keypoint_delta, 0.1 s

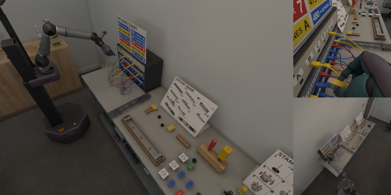R -306 792 1405, 51 81 29, 50 0 -87, 2, tips 16 36 124, 16 59 126, 7 45 64, -10 43 57, -22 41 51. Base. Camera 1842, 2 70 71, 100 -2 0

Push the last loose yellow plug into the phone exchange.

R526512521502500497498500505t501507498i501493498m500500499r500500500l500500500 B500500500
